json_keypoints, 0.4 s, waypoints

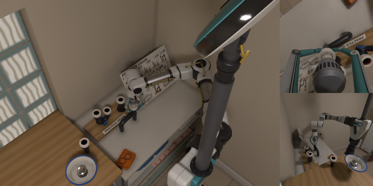R 591 -219 130, 0 0 -100, 87 50 0, 38, tips 0 -24 197, 22 14 198, -22 14 198. Base. Camera -141 495 1522, 44 -46 -77, -72 -69 0
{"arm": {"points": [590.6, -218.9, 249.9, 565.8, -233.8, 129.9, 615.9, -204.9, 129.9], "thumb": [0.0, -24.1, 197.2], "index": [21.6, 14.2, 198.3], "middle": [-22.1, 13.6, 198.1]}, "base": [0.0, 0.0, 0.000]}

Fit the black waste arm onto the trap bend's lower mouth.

{"arm": {"points": [590.9, -219.5, 271.3, 572.6, -230.4, 151.2, 609.7, -209.0, 151.3], "thumb": [0.0, 6.0, 186.4], "index": [-17.5, -11.3, 179.4], "middle": [16.8, -10.3, 179.6]}}
